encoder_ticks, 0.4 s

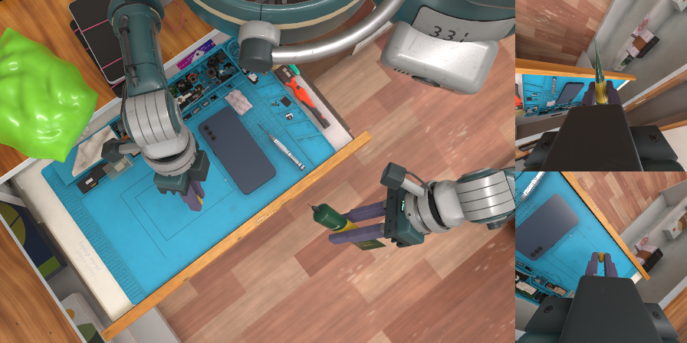R joints 53 73 -45 98 84 -82 -68, 377 -332 111, 27 16 -95, 96 -4 27, 11. L joints 60 10 -57 88 63 -71 141, 397 -103 124, 21 -63 -75, 94 -9 33, 20. Torso joints 377. Camera 474 -230 886, -19 -1 -98, -13 99 1
2653,2873,1530,3163,3007,1114,1271,11,2731,2158,1395,3047,2768,1240,3651,20,377

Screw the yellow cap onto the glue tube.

2606,2944,1570,3236,3110,1219,1098,8,2732,2158,1395,3047,2768,1240,3651,13,377
